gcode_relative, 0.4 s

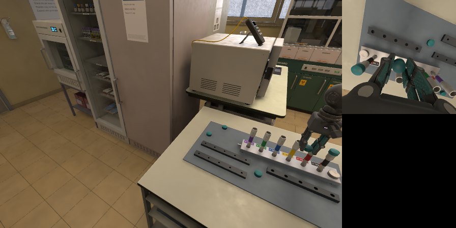R 681 -496 191, 0 0 -100, 38 93 0, 29. Base. Camera 138 10 672, 82 11 -56, 13 -99 0

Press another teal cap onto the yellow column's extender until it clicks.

G91 G1 X51.1 Y-3.2 Z6.2 A0.0 B0.0 C0.0 S19.1
